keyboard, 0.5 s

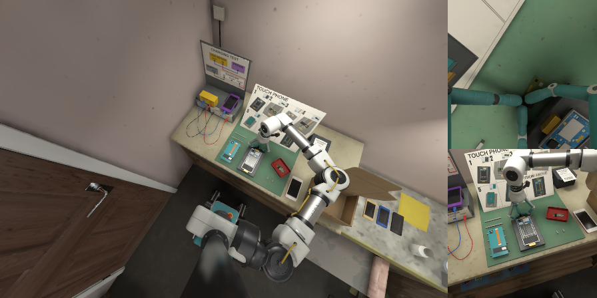R 233 964 387, 0 100 0, -40 0 -92, 7, tips 0 -7 168, 10 5 168, -10 5 168. Camera 1755, 0 93 36, 100 0 0

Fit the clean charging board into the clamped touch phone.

> x7 thumb 0 2 -1 index -4 -2 -2 middle 4 -2 -1
